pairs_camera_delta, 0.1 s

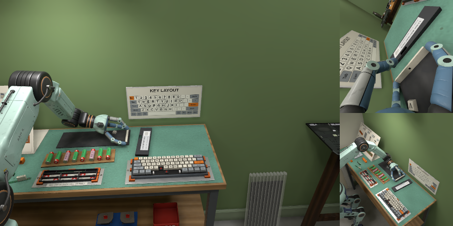R -206 76 1186, 96 22 19, -28 84 47, 87, tips 0 -5 145, 65 36 147, -65 37 146. Base. Camera 716, 1 -86 -50

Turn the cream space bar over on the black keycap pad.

position x=+0 y=+0 z=+0 grip=-4 thumb thumb_x=+0 thumb_y=+0 thumb_z=+0 index index_x=-4 index_y=+1 index_z=+1 middle middle_x=+3 middle_y=+1 middle_z=+1
